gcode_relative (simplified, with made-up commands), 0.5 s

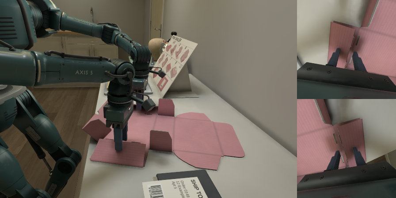R 521 -159 833, 1 -3 -100, -1 -100 3, 40. L 523 114 833, 0 3 -100, 1 -100 -3, 40. Base. Camera 667 -641 1179, -13 91 -39, 99 16 3

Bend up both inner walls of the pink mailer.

T1 G91 G1 X-0.5 Y-3.9 Z5.4 A2.8 B0.0 C0.0 S40.4
T2 G91 G1 X0.2 Y3.8 Z5.8 A-2.5 B-0.1 C-0.1 S39.6
